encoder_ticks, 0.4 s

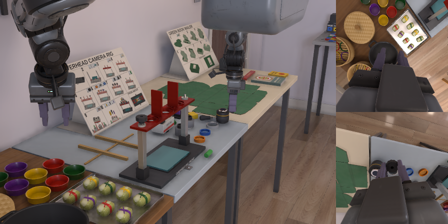R joints 61 78 -121 86 -31 0 -105, 255 -559 872, -2 5 -100, -39 92 5, 31. L joints 43 89 -65 132 -49 -12 73, 360 321 1105, 30 -29 -91, -78 -63 -5, 36. Torso joints 621. Base. Camera -333 1011 1480, 46 -81 -35, -87 -49 0
2746,2940,671,3032,1691,2050,858,31,2534,3063,1314,3550,1492,1912,2879,36,621,0,0,2048

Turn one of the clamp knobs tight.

2872,3000,726,3233,1495,1959,753,22,2756,2706,1155,3571,1128,1742,3299,52,621,0,0,2048
